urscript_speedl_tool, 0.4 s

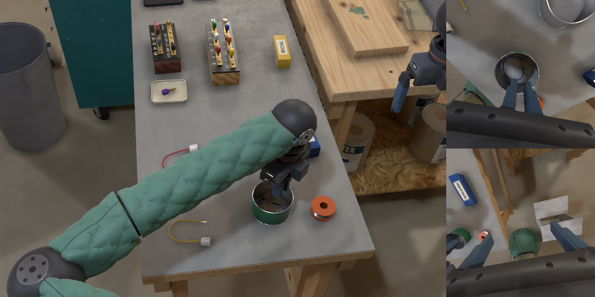R 429 739 748, 0 100 0, 99 0 14, 110. L 139 893 639, 0 100 0, 63 0 77, 14. Camera 970, 1 77 64, 100 -2 0

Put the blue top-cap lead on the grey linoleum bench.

speedl(in_tool([0.000, 0.000, 0.000, 0.00, 0.00, 0.00]), a=5) # right
rq_move(0) # right
speedl(in_tool([-0.003, 0.001, 0.003, 0.01, -0.01, -0.04]), a=5) # left
rq_move(222) # left
